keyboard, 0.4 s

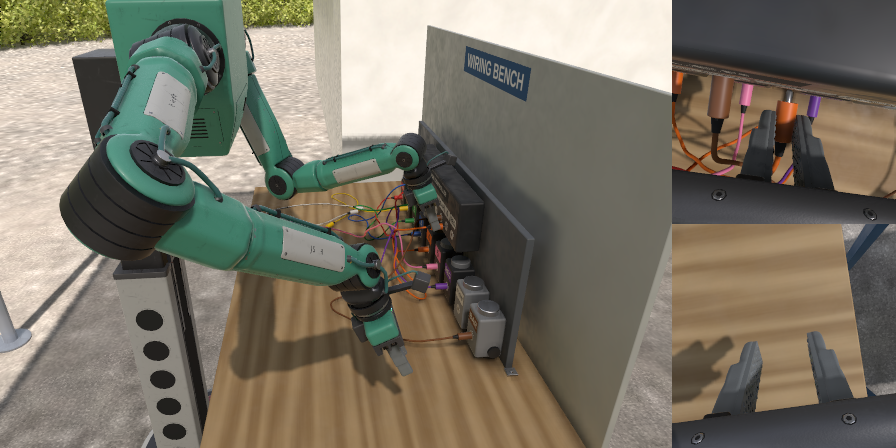R 104 582 660, 42 91 3, 8 0 -100, 36. L 240 547 1121, 36 93 4, 8 2 -100, 14. Base. Camera 755, -1 44 90, 100 2 0

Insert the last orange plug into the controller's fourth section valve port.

R> a1 r1 L> d19 r2 w2 x14
